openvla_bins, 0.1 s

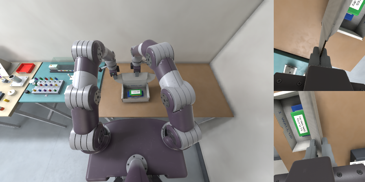R 0 -135 818, 0 49 87, -3 -87 49, 15. L -177 -112 838, 0 49 87, 19 85 -48, 6. Base. Camera 856, 0 -49 -87

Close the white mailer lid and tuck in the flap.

128 128 128 128 128 128 37 131 133 125 127 111 99 1 128 128 128
